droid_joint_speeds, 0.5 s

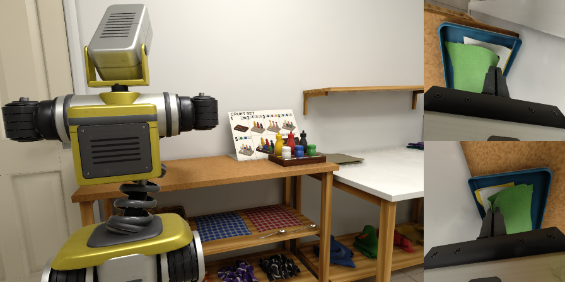R joints 88 11 -91 59 -106 67 -41, 639 -36 76, 42 10 -90, -91 -2 -42, 2. L joints 89 29 -92 69 -103 64 -47, 641 158 75, 43 -10 -90, 90 2 43, 2. Torso joints 350. Base. Camera -627 -72 301, 96 -25 -15, -26 -97 -4

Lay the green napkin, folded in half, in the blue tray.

[-0.06, -0.07, -0.01, -0.18, -0.01, -0.09, -0.10, 1.00, -0.06, -0.08, 0.00, -0.18, -0.01, -0.08, -0.08, 1.00, 0.000, 0.000, 0.000, 0.000]
